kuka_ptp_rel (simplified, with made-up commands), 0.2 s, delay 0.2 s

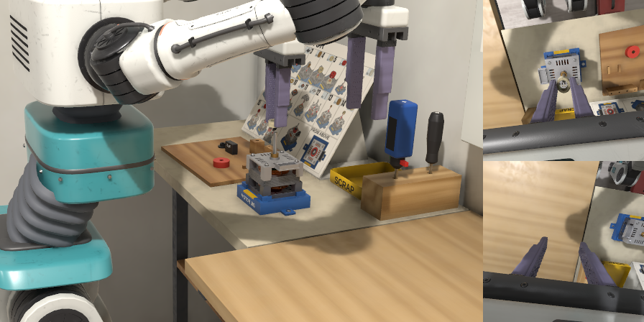R joints 123 52 -103 99 -68 101 -133, 438 -273 268, 0 0 -100, 0 100 0, 64. L joints 103 14 -91 94 -77 92 -100, 419 7 177, 0 0 -100, -1 100 0, 26. Torso joints 330. Base. Camera -267 -1302 575, 40 86 -31, 91 -42 2

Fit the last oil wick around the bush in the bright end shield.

R: PTP_REL {A1 0.03, A2 0.05, A3 0.01, A4 0.06, A5 0.00, A6 0.00, A7 0.02}
L: PTP_REL {A1 -2.02, A2 0.20, A3 -1.46, A4 0.95, A5 -2.15, A6 -1.90, A7 0.47}
L: GRIP(24.3)
